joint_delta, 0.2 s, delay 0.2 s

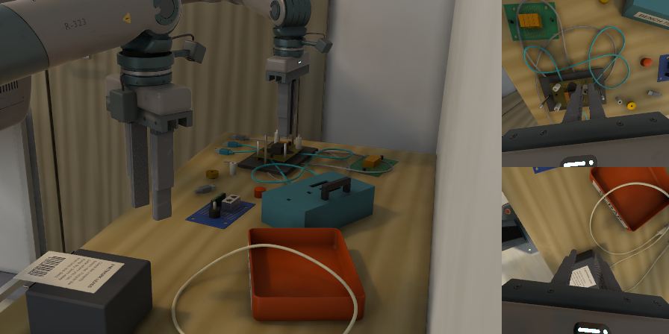R joints 92 40 -82 111 95 -99 8, 561 -186 142, -1 0 -100, 89 -46 -1, 42. L joints 108 61 -112 106 96 -82 36, 568 399 89, 0 0 -100, -12 -99 0, 13. Torso joints 681. Base. Camera 944 -843 466, -32 88 -34, 94 35 2

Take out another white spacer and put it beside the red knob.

R499500500500499501499500 L488441499493504520549496 B500500500
